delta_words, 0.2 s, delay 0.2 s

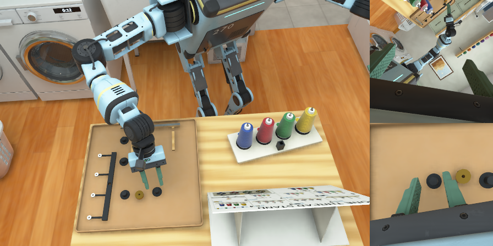R -158 931 391, 12 87 -49, -97 -1 -25, 36. L 541 691 645, -91 38 -15, -19 -73 -65, 110. Base. Camera 1008, -5 83 56, 100 6 0

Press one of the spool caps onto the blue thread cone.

R right 1 down 26 near 3 tipaway 0 L right 0 B500500500
